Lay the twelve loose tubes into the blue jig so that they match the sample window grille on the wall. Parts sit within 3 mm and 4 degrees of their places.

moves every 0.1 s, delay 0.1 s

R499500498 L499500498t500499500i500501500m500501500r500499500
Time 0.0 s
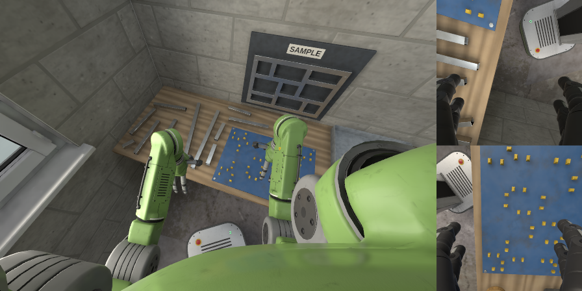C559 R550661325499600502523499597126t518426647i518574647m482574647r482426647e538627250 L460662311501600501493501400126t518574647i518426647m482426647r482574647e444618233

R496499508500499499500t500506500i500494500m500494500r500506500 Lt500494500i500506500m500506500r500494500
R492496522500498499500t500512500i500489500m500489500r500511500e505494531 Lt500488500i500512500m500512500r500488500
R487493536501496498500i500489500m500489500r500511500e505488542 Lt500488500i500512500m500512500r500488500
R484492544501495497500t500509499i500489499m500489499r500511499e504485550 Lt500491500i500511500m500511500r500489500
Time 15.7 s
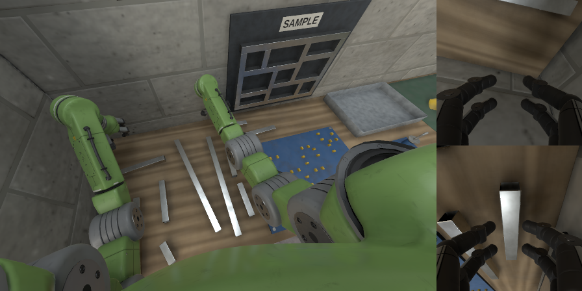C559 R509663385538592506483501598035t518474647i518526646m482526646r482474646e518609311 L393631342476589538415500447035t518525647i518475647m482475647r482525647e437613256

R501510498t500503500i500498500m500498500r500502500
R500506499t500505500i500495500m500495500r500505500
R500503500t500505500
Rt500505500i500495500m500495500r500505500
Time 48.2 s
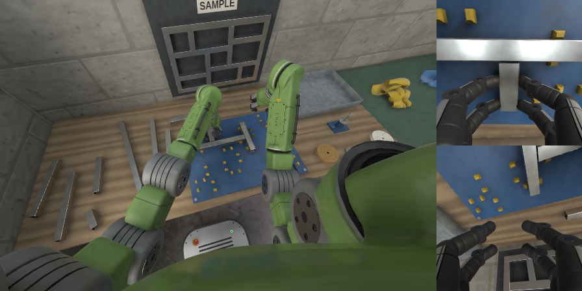C560 R545629377500589545400500500034t518475646i518525646m482525646r482474646e545615279 L488664363498600506404500474020t518517646i518482646m482482646r482518646e467598280

Lt500501500i500498500m500498500r500501500
L499500496t500502500i500498500m500498500r500502500
L499495496t500506500i500495500m500495500r500505500
L499481496t500506500r500505500
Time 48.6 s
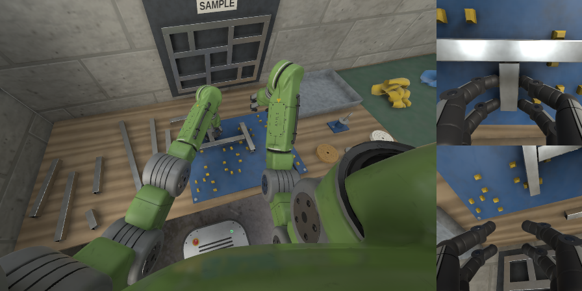C560 R545629377500589545400500500034t518475646i518525646m482525646r482474646e545615280 L488664363498600506404500474024t518519646i518479646m482479646r482520646e467598280

R497500497 L499468496
R484500496 L495462495501500500500
R469500494 L489462494502499500500
R457502489499500500500 L477463491503497501500
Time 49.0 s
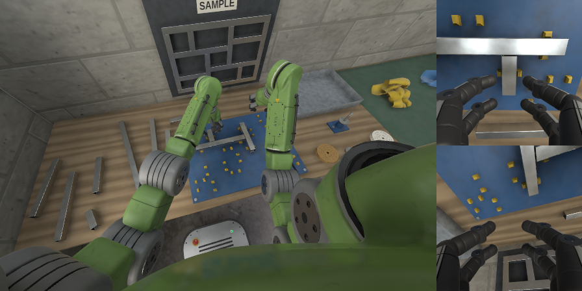C560 R542628376500589545400500500034t518475646i518525646m482525646r482474646e544615279 L487652362498600507404500474034t518525646i518475646m482475646r482525646e467593279

R450504484499498500500 L466465489504496501500
R449506478499497500500 L458471487505496502500
R451509473499496500500 L453478486505496502500
R454511470499495500500 L450483485505496502500
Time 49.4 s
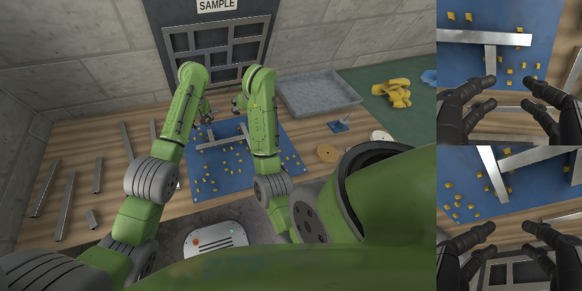C560 R523630371499590544400500498034t518475646i518525646m482525646r482474646e539617276 L475637359496599513405501469035t518525646i518475646m482475646r482525646e461590272

R456513468499494500500 L449487484505496502500
R457514466499494500500 L448491484505496503500
R458515464499494500500 L448493485504496503500
R459515464498494501500 L448495485504496503500
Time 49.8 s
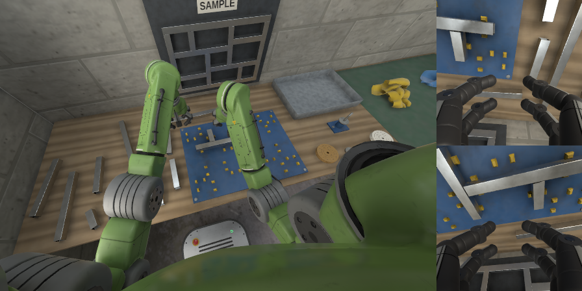C560 R504634358496590543400501490034t518475646i518525646m482525646r482474646e536620269 L453630354493598521407501464035t518525646i518475646m482475646r482525646e453592263

R460515464498494501500 L447496485505496503500
R461516463499494500500 L448484487508496503500
R461516462499494500500 L448475489510496503500
R461515463499494500500 L448471490512496503500
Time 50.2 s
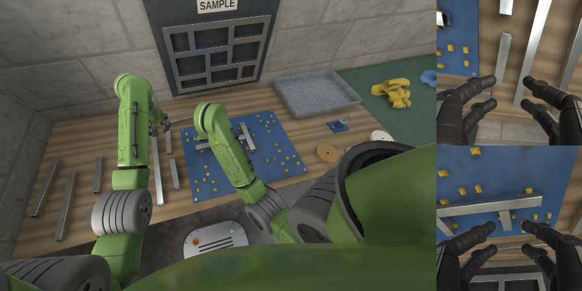C560 R487641343493591541402501482034t518475646i518525646m482525646r482474646e535623262 L431635347488597521409498459035t518525646i518475646m482475646r482525646e447598256

R461514463498494500500 L448472490512496504500
R460515463498495500500 L448476490510496504500
R460515464499495501500 L447480489509496504500
R460515465499496501500e480500505 L448486489508496504500
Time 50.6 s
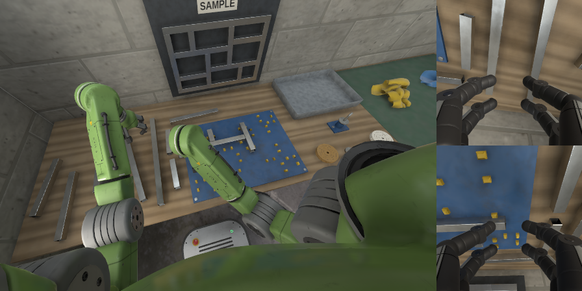C560 R470647328490591539403501475034t518475646i518525646m482525646r482474646e533625260 L409632343484594530411500454035t518525646i518475646m482475646r482525646e442601251

R461513467498497500500 L451493488507496504500
R467511472498497500500 L459501487505496504500
R474509478 L469509488503497502500
R486504487 L483506493
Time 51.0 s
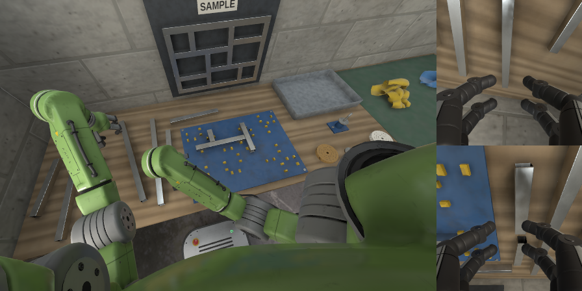C560 R454653314489592537405501470034t518475646i518525646m482525646r482474646e527626259 L388629339478590538414500449035t518525646i518475646m482475646r482525646e437603248

L496504496500499501500
R502500499
hold
R502503499
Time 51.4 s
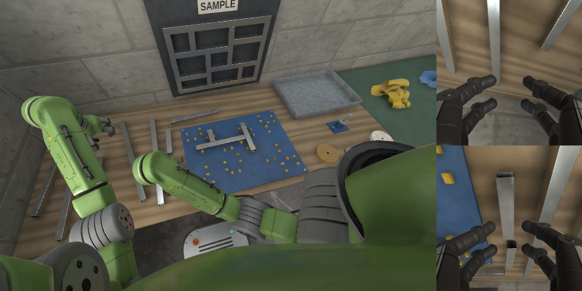C560 R450654311488592537405500469034t518475646i518525646m482525646r482474646e525626258 L383630337476589539415500447035t518525646i518475646m482475646r482525646e436604248

R502515499
R502526499500499500500
R502528499
R502522499
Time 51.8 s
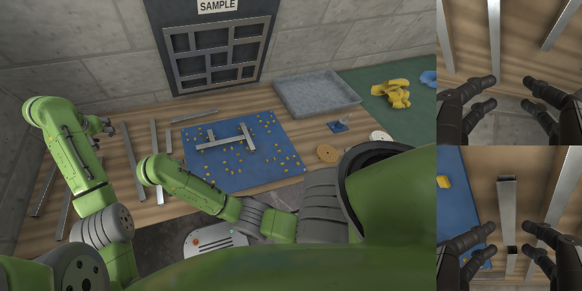C560 R450659312488592537405500469034t518475646i518525646m482525646r482474646e526628258 L383630337476589538415500447035t518525646i518475646m482475646r482525646e436604248

R502516498
R502511498t500502500i500498500m500497500r500502500
R501507498t500505500i500496500m500495500r500504500
R501504498
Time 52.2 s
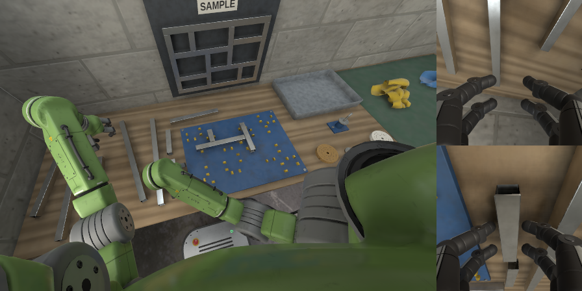C560 R451667312488592536405500468034t518475646i518525646m482525646r482475646e528631257 L383630337476589538415500447035t518525646i518475646m482475646r482525646e436604248

Rt500505500i500496500m500495500r500504500
Rt500505500i500496500m500495500r500504500
Ri500496500r500504500
Rt500501500i500496500m500499500r500504500
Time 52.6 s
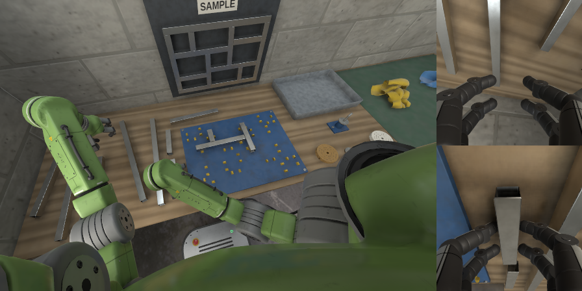C560 R451667312488592536405500468024t518480647i518520646m482519647r482479646e528631257 L383630337476589538415500447035t518525646i518475646m482475646r482525646e436604248

Rt500508497i500488496m500488495r500511496
Rt500517493i500476490m500476489r500523490
R501500499t500518492i500475489m500474488r500524489
R501495499t500513495i500483493m500481493r500517493
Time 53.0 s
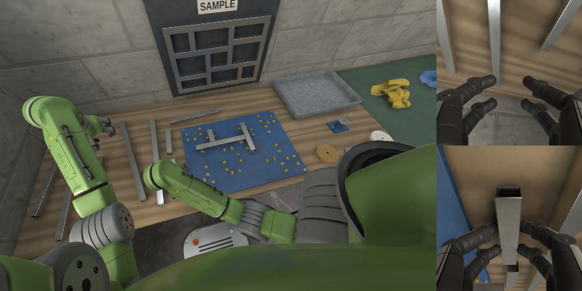C560 R451667312488592536405500468020t518482646i518518646m482518646r482482646e528631257 L383630337476589538415500447035t518525646i518475646m482475646r482525646e436604248

R501487499m500482493
R501475498t500512495m500483493
R503466499
R514471506500504500500t500514494i500481492m500480492r500519492
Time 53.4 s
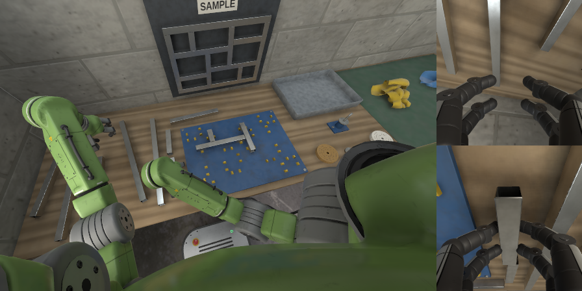C560 R451662312488592536405500468020t518482646i518518646m482517646r482482646e527630258 L383630337476589538415500447035t518525646i518475646m482475646r482525646e436604248

R526483513500509500500t500516493i500478490m500477490r500522491
R536492519500514500500t500518492i500475488m500475488r500524489
R541496522500518500500
R543497523500520499500
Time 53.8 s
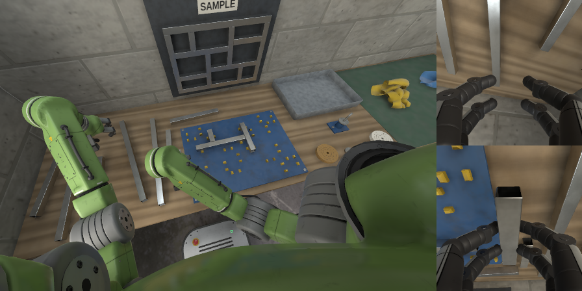C560 R460653317491592537402499479019t518483646i518518646m482517646r482482646e529627259 L383630337476589538415500447035t518525646i518475646m482475646r482525646e436604248

R543499523501520499500
R543499523501520499500
R544500523500520499500
R543500523500520500500e497497514
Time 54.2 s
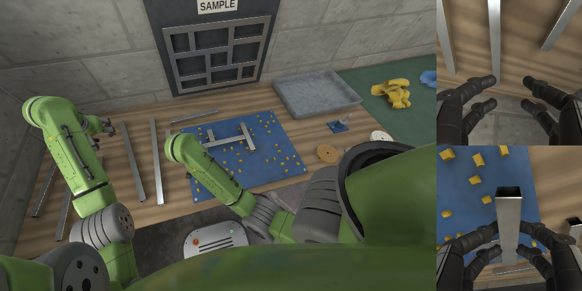C560 R478652328503592538400500508019t518483646i518518646m482517646r482482646e534627259 L383630337476589538415500447035t518525646i518475646m482475646r482525646e436604248

R543501523500520500500e497497516
R543501523501520499500e495497517
R543501524501520499500
R543501524501520499500
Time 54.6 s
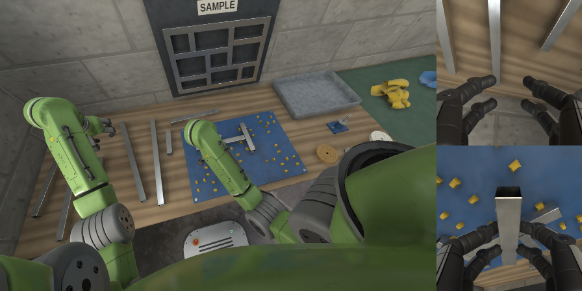C560 R495653339513593535407500536019t518483646i518518646m482517646r482482646e536627261 L383631337476589538415500447035t518525646i518475646m482475646r482525646e436605248

R543502523500520499500
R543502523500520500500
R543502523501520500500
R543501523501520499500
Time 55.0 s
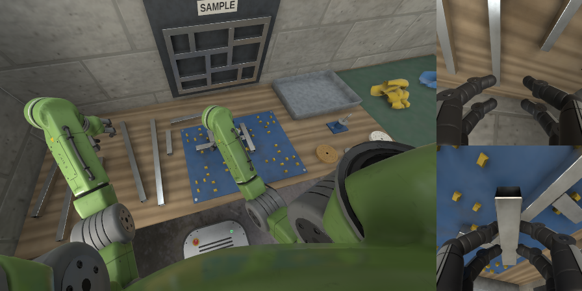C560 R513654350523593530421500562019t518483646i518518646m482517646r482482646e536626266 L383631337476589538415500447035t518525646i518475646m482475646r482525646e436605247

R543501523500520499500
R542502523500519500500
R543502523501519500500
R542503523501519499500
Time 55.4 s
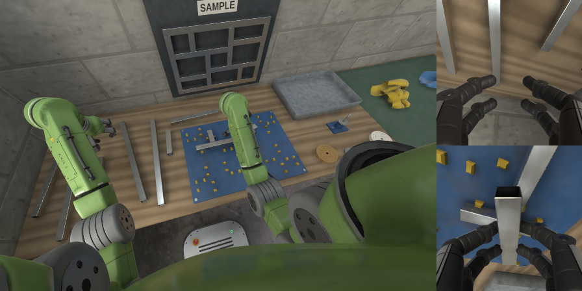C560 R531654360531593522442500582019t518483646i518518646m482517646r482482646e537625275 L383631337476589538415500447035t518525646i518475646m482475646r482525646e436605247

R541503522501519499500
R535502519501516500500
R527501514500512500500
R515501506500507499500
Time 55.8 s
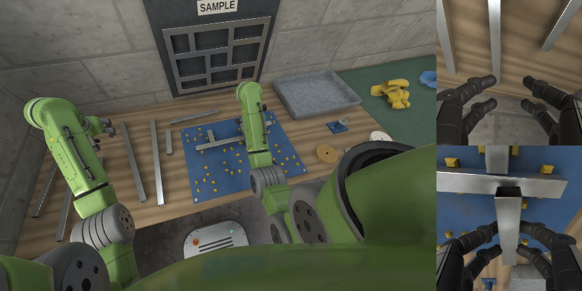C560 R548656370536592513466500594019t518483646i518518646m482517646r482482646e539623286 L383631337476589538415500447035t518525646i518475646m482475646r482525646e436605247

R505500500
R500500497501500500500
hold
hold
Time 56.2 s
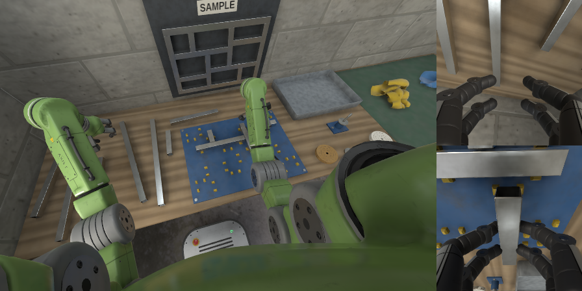C560 R552656372537592511472500596019t518483646i518518646m482517646r482482646e540623289 L383631337476589538415500447035t518525646i518475646m482475646r482525646e436605247

hold
hold
hold
R501500497
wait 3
R501509498
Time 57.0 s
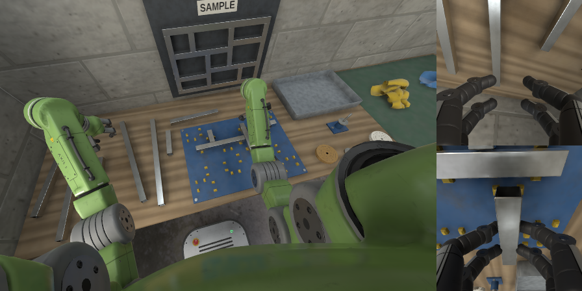C560 R552656372537592511472500596019t518483646i518518646m482517646r482482646e540623289 L383631337476589538415500447035t518525646i518475646m482475646r482525646e436605247

R501517498
R500517497
R499511497500499500500
R498507497
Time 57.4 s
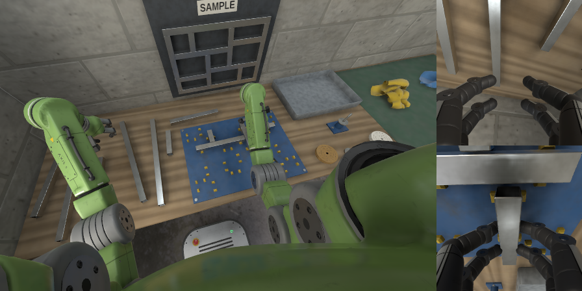C560 R552662372537592511472500596019t518483646i518518646m482517646r482482646e540625288 L383631337476589538415500447035t518525646i518475646m482475646r482525646e436605247

R499506497
R500507497
R500509497
hold
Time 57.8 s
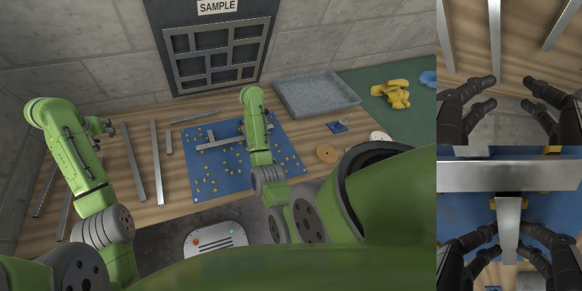C560 R551665372537592511471500596019t518483646i518518646m482517646r482482645e540627287 L383631337476589538415500447035t518525646i518475646m482475646r482525646e436605247

hold
Rt500519492i500474488m500475489r500525489
hold
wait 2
R501502498t500510496i500487495m500487495r500513495e497497516 L488506491500502500500e487508516
